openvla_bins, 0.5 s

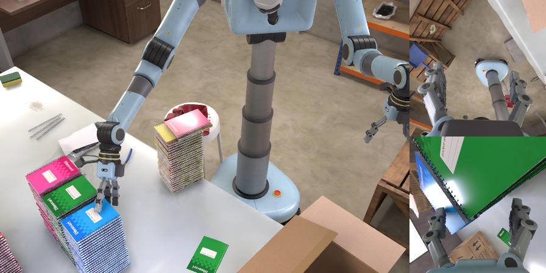R -305 220 1318, -9 100 2, 10 -1 100, 104. L 546 10 1297, 1 73 68, -99 8 -7, 104. Camera 2036, -1 -73 -68

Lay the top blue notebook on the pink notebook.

147 117 140 128 128 128 255 128 128 128 128 128 128 255
